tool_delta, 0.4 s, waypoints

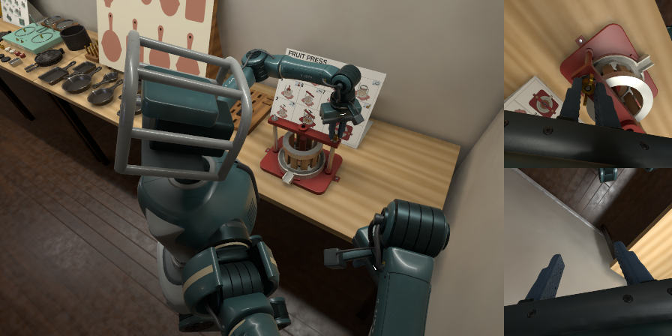R 169 540 170, 0 100 1, -29 -1 96, 69. L 219 676 685, 1 100 1, -100 1 -10, 18. Base. Camera 896, -6 77 64, 100 8 0

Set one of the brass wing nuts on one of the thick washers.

R500500500 L500500502500501599482 B500500500
